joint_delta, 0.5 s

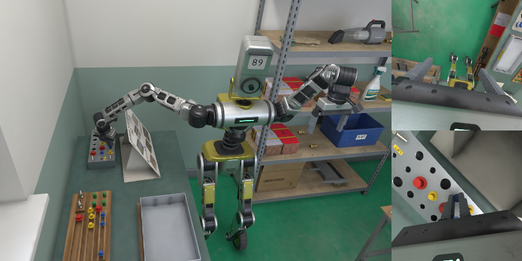R joints 78 137 -122 65 104 -70 133, -197 -658 84, -27 15 -95, 50 86 0, 12. L joints 152 14 -135 56 -30 109 -152, 437 160 546, 0 0 -100, 0 -100 0, 110. Torso joints 437. Base. Camera 1209 -538 1109, -80 21 -56, 21 97 7

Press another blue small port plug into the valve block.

R537486466472494513494489 L501497501499501501503500 B500500500
